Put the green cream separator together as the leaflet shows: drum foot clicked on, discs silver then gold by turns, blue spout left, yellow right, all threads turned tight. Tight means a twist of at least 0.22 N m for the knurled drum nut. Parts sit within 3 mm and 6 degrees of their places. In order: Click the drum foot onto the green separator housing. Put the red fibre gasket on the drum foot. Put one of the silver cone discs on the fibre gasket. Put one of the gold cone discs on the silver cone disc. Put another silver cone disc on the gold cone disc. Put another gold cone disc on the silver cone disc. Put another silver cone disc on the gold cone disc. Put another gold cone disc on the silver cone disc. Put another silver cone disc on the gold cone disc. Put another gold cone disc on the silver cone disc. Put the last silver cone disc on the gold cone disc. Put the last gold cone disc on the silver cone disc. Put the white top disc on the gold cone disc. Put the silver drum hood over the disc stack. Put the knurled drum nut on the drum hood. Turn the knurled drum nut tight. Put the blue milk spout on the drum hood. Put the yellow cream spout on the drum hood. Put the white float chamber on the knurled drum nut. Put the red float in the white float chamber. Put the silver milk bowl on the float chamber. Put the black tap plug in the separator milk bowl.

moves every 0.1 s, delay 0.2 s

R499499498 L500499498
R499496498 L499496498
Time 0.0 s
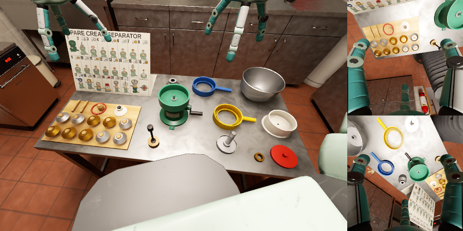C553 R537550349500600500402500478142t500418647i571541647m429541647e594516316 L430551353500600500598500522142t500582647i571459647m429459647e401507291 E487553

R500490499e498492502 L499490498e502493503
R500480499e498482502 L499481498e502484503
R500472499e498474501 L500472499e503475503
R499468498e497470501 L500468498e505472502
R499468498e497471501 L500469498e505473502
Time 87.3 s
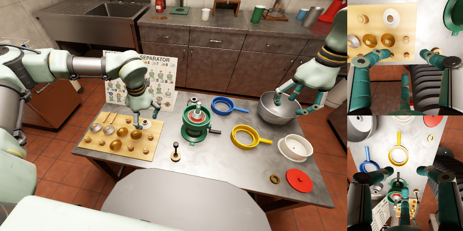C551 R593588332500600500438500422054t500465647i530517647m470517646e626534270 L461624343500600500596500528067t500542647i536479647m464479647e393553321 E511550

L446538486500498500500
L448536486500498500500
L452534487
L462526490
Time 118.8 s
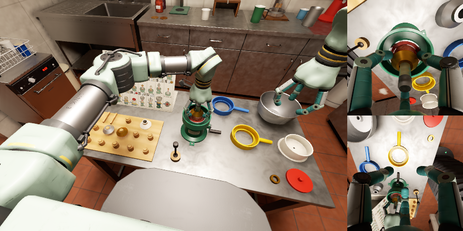C551 R593588332500600500438500422054t500465647i530517647m470517646e625534270 L524625357500600500513500599057t500536647i532482647m469481647e457559335 E511550

L492463498
L482455498500501500500t500503500m498499500
L466458498500502500500
L451469499500503500500e454483501
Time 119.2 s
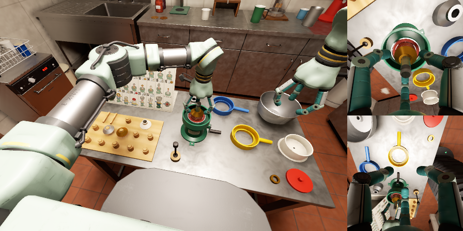C551 R593588332500600500438500422054t500465647i530517647m470517646e625534270 L521614357500600500514500599065t500541646i535480647m464479647e454552336 E511550

L438487498500504500500e445495500
L432501498500505500500e440504497
L431513498499505500500
L432519498499505500500
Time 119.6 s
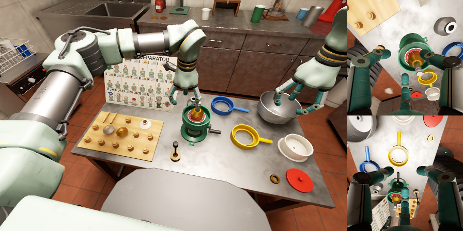C551 R593588332500600500438500422054t500465647i530517647m470517646e625534270 L502607357500600501519499598066t500541646i535480647m464479647e435548336 E511550

L434524498500505500500
L434527498500505501500
L435529498500504501500
L436530498500504500500
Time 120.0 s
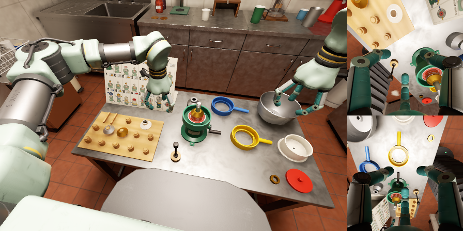C551 R593588332500600500438500422054t500465647i530517647m470517646e626535270 L478616357500600501525499597066t500541646i535480647m464479647e413553331 E511550

L436531498500504500500
L437531498500504500500
L437532498500504500500
L438533498500504500500
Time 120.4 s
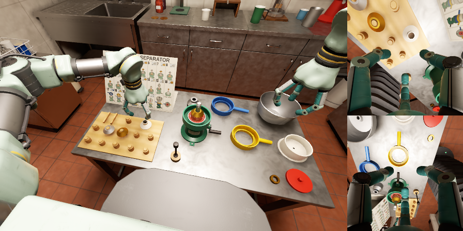C551 R593588332500600500438500422054t500465647i530517647m470517646e626535270 L455627357500600500530500595066t500541646i535480647m464479647e395558322 E511550

L438532498500505500500
L438531498500505500500
R500499499 L439529498500504500500
L443525498500504501500
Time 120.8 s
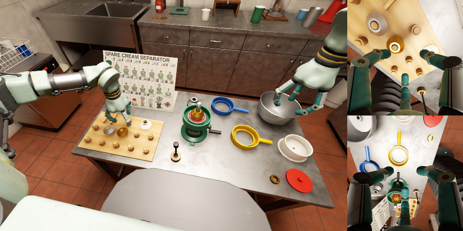C551 R593588332500600500438500422054t500465647i530517647m470517646e626535270 L433640357500600500535500594066t500541646i535480647m464479647e382563312 E511550

L454517498
L466510499501502500500
L481504499501501500500
hold
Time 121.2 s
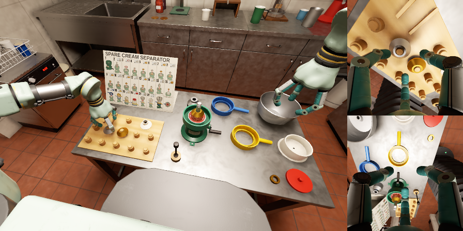C551 R593588333500600500438500422054t500465647i530517647m470517646e626535270 L415647357500600500539500592066t500541646i535480647m464479647e375565304 E511550

hold
hold
hold
hold
L501498499
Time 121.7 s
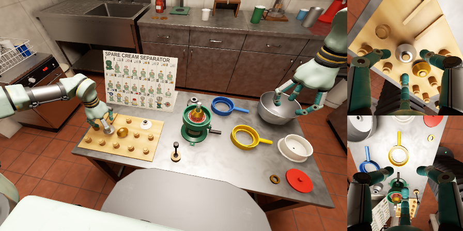C551 R593588333500600500438500422054t500465647i530517647m470517646e626535270 L413648358500600500539500592066t500541646i535480647m464479647e374565303 E511550

L502498499
hold
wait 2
L501505499
L501513499
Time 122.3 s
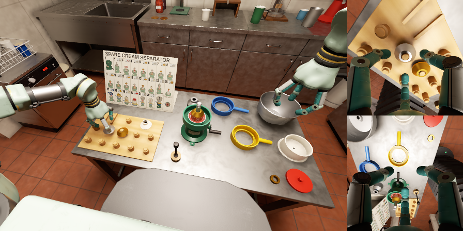C551 R593588333500600500438500422054t500465647i530517647m470517646e626535270 L413648358500600500539500592066t500541646i535480647m464479647e374565304 E511550

L501519499
L500520499
L500517499
L500513498
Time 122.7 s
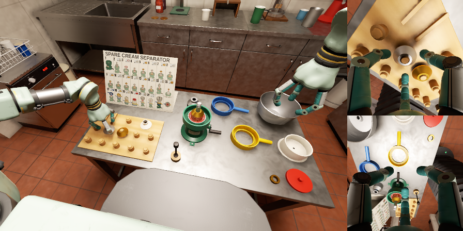C551 R593588333500600500438500422054t500465647i530517647m470517646e626535270 L414654358500600500539500592066t500541646i535480647m464479647e375568305 E511550

L500507499
hold
hold
hold
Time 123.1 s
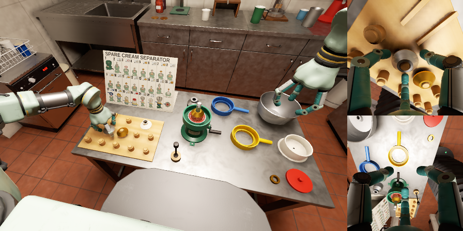C551 R593588333500600500438500422054t500465647i530517647m470517646e626535270 L414658358500600500539500592066t500541646i535480647m464479647e376570305 E511550

Lt500496500i496502500m504502500
Lt500495500m504503500
Lt500495500i496502500m504503500
Lt500495500i496502500m505503500
Lt500497499i496502499m504502499
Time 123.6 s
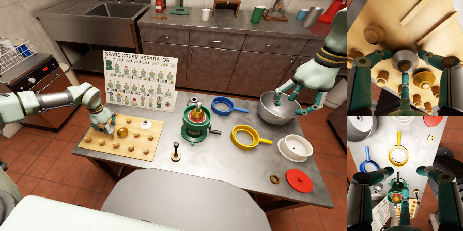C551 R593588333500600500438500422054t500465647i530517647m470517646e626535270 L414658358500600500539500592058t500537647i532481647m468482647e376570305 E511550

Lt500494499i492505498m508504498
hold
Lm507504498
hold
hold
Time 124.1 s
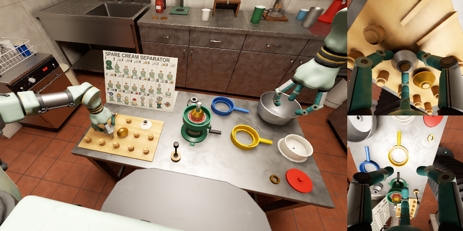C551 R593588333500600500438500422054t500465647i530517647m470517646e626535270 L414658358500600500539500592053t500534647i530483646m470483646e376570305 E511550

L500497499
L500491499
L502482499
L509473499
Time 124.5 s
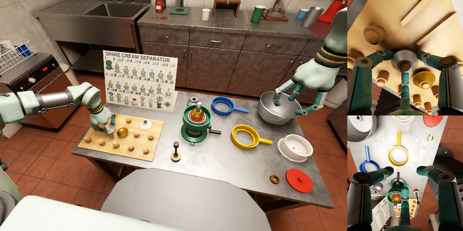C551 R593588333500600500438500422054t500465647i530517647m470517646e626535270 L414657358500600500539500592053t500535647i530483646m470483646e376569305 E511550

L519466499
L533460499
L545456500
L553456500
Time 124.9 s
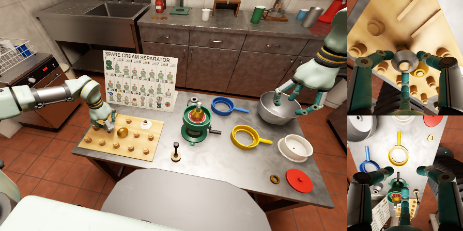C551 R593588333500600500438500422054t500465647i530517647m470517646e626535270 L421644358500600501539499592053t500535647i530483646m470483646e376565306 E511550

L557457500
L559459499
L560461499e535482531
L560463499
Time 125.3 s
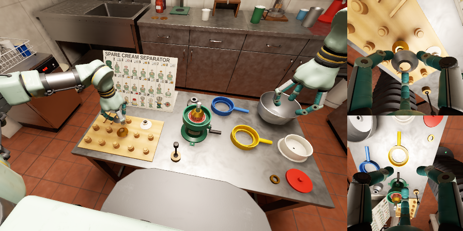C551 R593588333500600500438500422054t500465647i530517647m470517646e626535270 L439631358500600501539499592053t500535647i530483646m470483646e384560314 E511550

L561465500
L563467500
L564469500
L564472499
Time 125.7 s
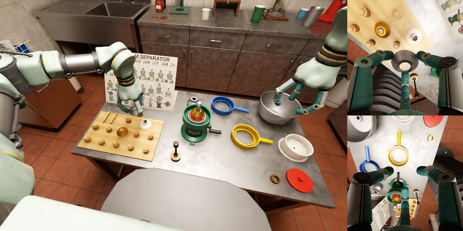C551 R593587332500600500438500422054t500465647i530517647m470517646e626534270 L461618358500600500539500592053t500535647i530483646m470483646e399553325 E511550

L565474499
L566477499
L567481500
L568485499
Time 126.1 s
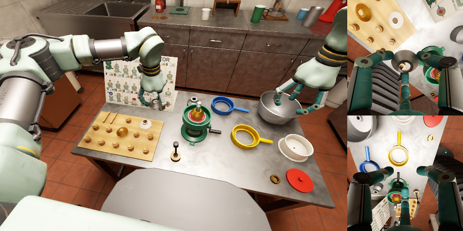C551 R593588332500600500438500422054t500465647i530517647m470517646e626534270 L488608357500600500539500592053t500535647i530483646m470483646e419548333 E511550

L568490499
L566496499
L561502500500500499500
L548505500
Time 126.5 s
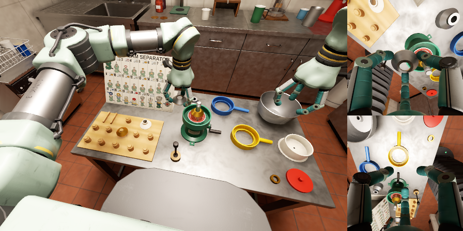C551 R593588332500600500438500422054t500465647i530517647m470517646e626534270 L509605357499600500539500592053t500535647i530483646m470483646e442545336 E511550

L533506499
L517503499
L506501499t500494498i492503498m506505498
hold
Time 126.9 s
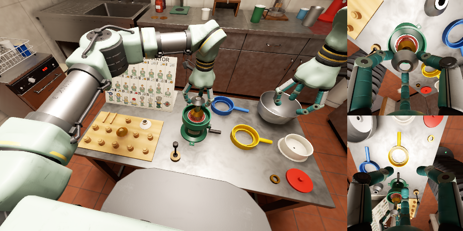C551 R593588332500600500438500422054t500465647i530517647m470517646e625534270 L524607357500600499539501592053t500535647i530483646m470483646e456547335 E511550

hold
hold
hold
hold
L497499499
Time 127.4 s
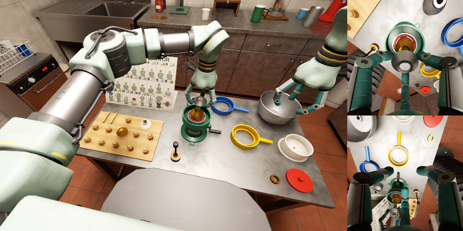C551 R593587332500600500438500422054t500465647i530517647m470517646e625534270 L524607357500600500539500592053t500534646i529482646m469483646e457547335 E511550

hold
Lt500495499i494505498m507504498
hold
hold
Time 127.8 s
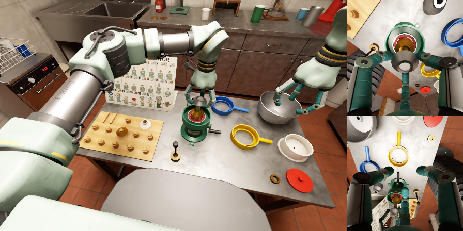C551 R593588332500600500438500422054t500465647i530517647m470517646e625534270 L524607357500600500539500592053t500534646i529482646m469483646e457547335 E511550

L498505499
L497513499
L497524499
L498531499
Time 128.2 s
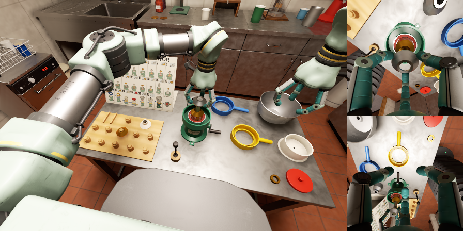C551 R593588332500600500438500422054t500465647i530517647m470517646e625534270 L524608357500600500539500592053t500535646i530483646m470483646e456548335 E511550

L499530499
L499526499
L499517499
L499512498
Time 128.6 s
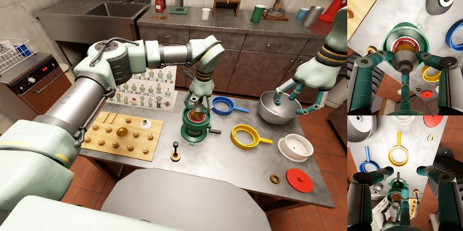C551 R593588332500600500438500422054t500465647i530517647m470517646e625534270 L524619357500600500539500592053t500535646i530483646m470483646e457555335 E511550

hold
L498502498
hold
hold
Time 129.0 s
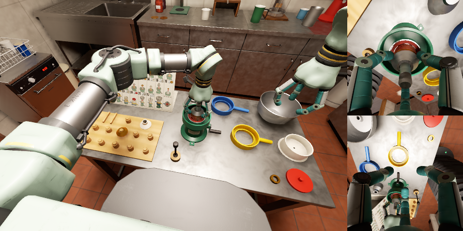C551 R593588332500600500438500422054t500465647i530517647m470517646e625534270 L524624357500600500539500592053t500535646i530483646m470483646e457557335 E511550

L499498499500499500500t500497499i497502499m504501499
L499498499500498500500t500499500i500500501m501500500
L499498499500497500500t500502500i501499500m499499500
L499496499500496500500t500503500i502499500m497499500
L498489499t500504500i503498500m496498500
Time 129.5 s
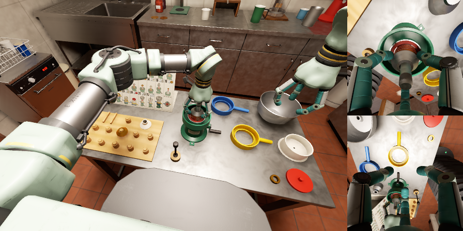C551 R593588332500600500438500422054t500465647i530517647m470517646e625534270 L524624357500600500538500593055t500536647i531482647m469482647e457557335 E511550

L495481499t500505500i504498500m496498500
L484478498m497498500
L470482497i502498500e472493503
L453492497500501500500m499499500e455499502
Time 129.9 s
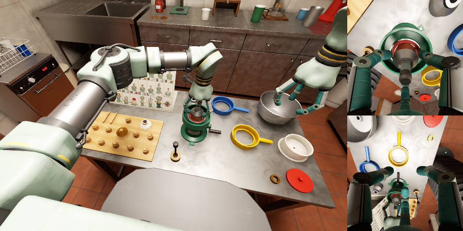C551 R593588332500600500438500422054t500465647i530517647m470517646e625534270 L523620357500600500535500594063t500540647i534481647m465481646e455554336 E511550

L440504496i501499500e444507500
L434513496500501500500
L433518495500501500500
L434520495
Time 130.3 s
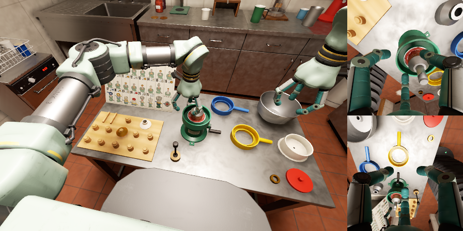C551 R593588332500600500438500422054t500465647i530517647m470517646e625534270 L506618357500600500536500593066t500541647i535479647m464480646e435555336 E511550

L434522495
L434524495500501500500
L434525495
L435525495499501500500
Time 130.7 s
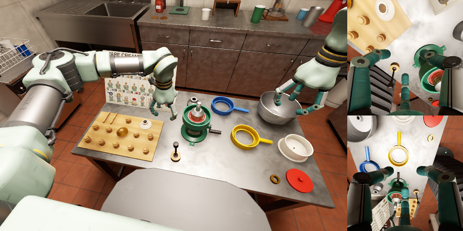C551 R593588332500600500438500422054t500465647i530517647m470517646e626534270 L480627356500600500537499593066t500541647i536479647m464480646e414560331 E511550

L435525496500501500500
L436526496
L436526495500501501500
L439524495
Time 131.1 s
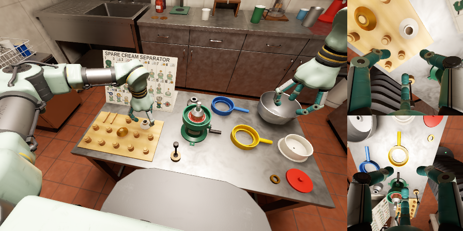C551 R593588332500600500438500422054t500465647i530517647m470517646e626534270 L459636355500600500538500592066t500541647i536479647m464480646e395564322 E511550

L443522496500501500500
L454517497
L467512497
L482506498
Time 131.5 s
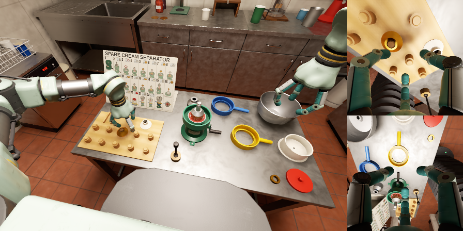C551 R593588332500600500438500422054t500465647i530517647m470517646e626534270 L438645354500600500539500592066t500541647i536479647m464480646e382566312 E511550

hold
hold
hold
hold
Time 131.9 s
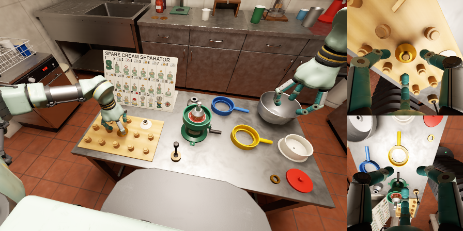C551 R593588333500600500438500422054t500465647i530517647m470517646e626534270 L431647354500600500539500592066t500541647i536479647m464480646e380566310 E511550

hold
L501498499
L502498499
hold
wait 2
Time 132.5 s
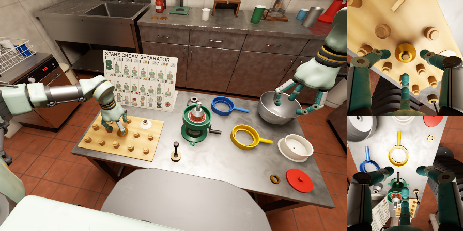C551 R593588333500600500438500422054t500465647i530517647m470517646e626534270 L432647354500600500539500592066t500541647i536479647m464480646e380566310 E511550

L500506499
L500513499
L500519499
L500520499
L500517499
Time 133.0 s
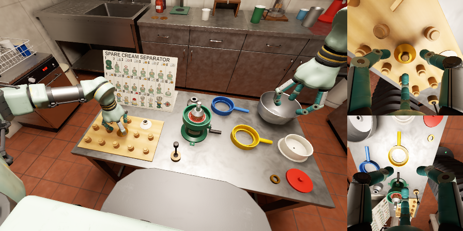C551 R593588333500600500438500422054t500465647i530517647m470517646e626534270 L432650354500600500539500592066t500541647i536479647m464480646e381568310 E511550

L500513499
L500507499
hold
hold
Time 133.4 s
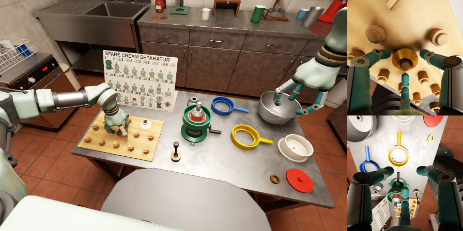C551 R593588333500600500438500422054t500465647i530517647m470517646e626534270 L432657354500600500539500592066t500541647i536479647m464480646e382571311 E511550

hold
Lt500496500i496502500m504502500
Lt500495500i496503500
Lt500495500i496503500m504502500
Lt500495500i496503500m504502500
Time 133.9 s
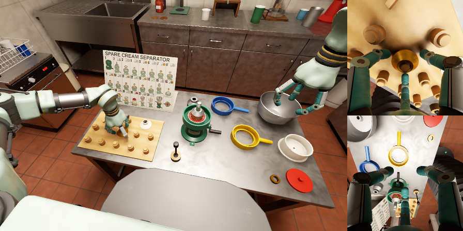C551 R593588333500600500438500422054t500465647i530517647m470517646e626534270 L432657354500600500539500592063t500539647i534480647m466481646e382572311 E511550

Lt500498499i497502499
Lt500495499i493504498m507504498
Lt500495499i493504498m507504498
Lt500494499m507504498
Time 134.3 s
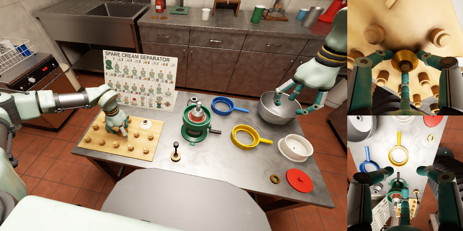C551 R593588333500600500438500422054t500465647i530517647m470517646e626534270 L432657354500600500539500592055t500535646i531482646m469482647e382572311 E511550

hold
Lt500495499
L500497499
L500491499
L502483499
L507474499
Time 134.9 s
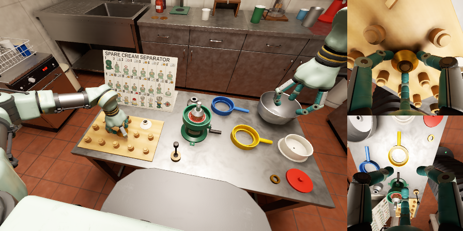C551 R593588333500600500438500422054t500465647i530517647m470517646e626534270 L432657354500600500539500592053t500534646i530483646m470483646e382571311 E511550

L515466500
L528459501
L540454502
L548453501
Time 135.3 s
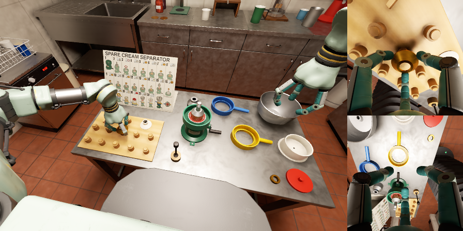C551 R593588333500600500438500422054t500465647i530517647m470517646e626534270 L435648354500600500539500592053t500534646i530483646m470483646e383567312 E511550

L552454502
L554456501
L555458502
L556460502
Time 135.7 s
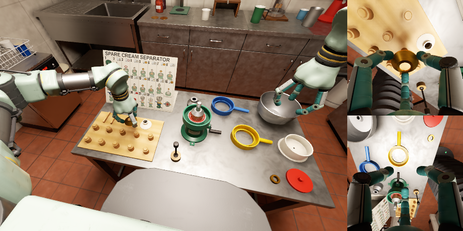C551 R593588333500600500438500422054t500465647i530517647m470517646e626534270 L452631355500600500539500592053t500534646i530483646m470483646e393560321 E511550

L558462502
L559465502
L561468502
L562471502
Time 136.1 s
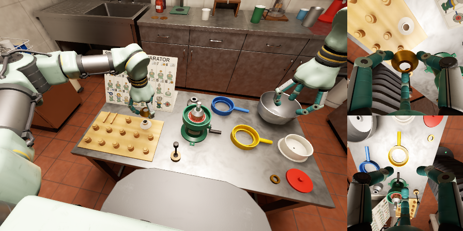C551 R593588332500600500438500422054t500465647i530517647m470517646e626534270 L473618355500600500539500592053t500534646i530483646m470483646e410553330 E511550

L564475502
L564480502
L565485502
L563493502
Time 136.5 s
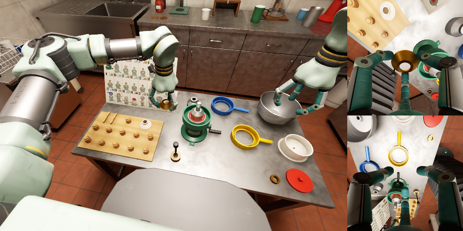C551 R593588332500600500438500422054t500465647i530517647m470517646e626534270 L498607356500600500539500592053t500534646i530483646m470483646e431548335 E511550

L559500501
L546505501
L532506500
L515504500
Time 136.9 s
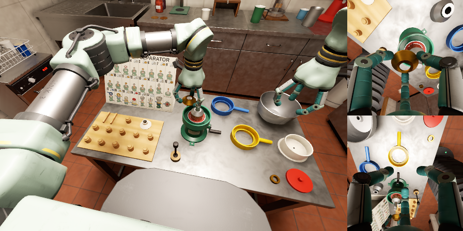C551 R593588332500600500438500422054t500465647i530517647m470517646e625534270 L518606357500600500539500592053t500534646i530483646m470483646e453547336 E511550

hold
hold
L499499499
hold
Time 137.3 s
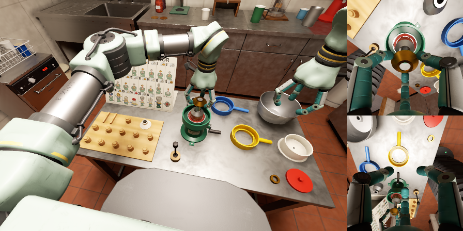C551 R593588332500600500438500422054t500465647i530517647m470517646e625534270 L524608357500600500539500592053t500534646i530483646m470483646e457548335 E511550

L500500499
L498505499
L497511500
L496521500
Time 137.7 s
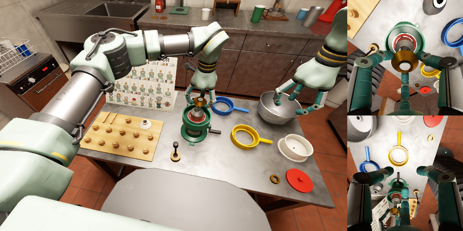C551 R593588332500600500438500422054t500465647i530517647m470517646e625534270 L525608357500600500539500592053t500534646i530483646m470483646e457548335 E511550

L497527500
L498529499
L499524499
L499517499
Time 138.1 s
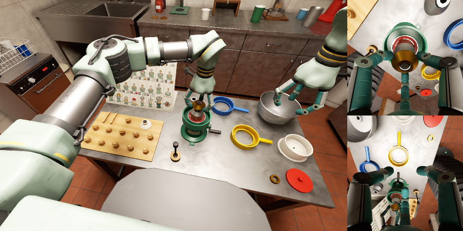C551 R593588332500600500438500422054t500465647i530517647m470517646e625534270 L524616358500600500539500592053t500534646i530483646m470483646e457554335 E511550

L499510499
L499505498
hold
hold
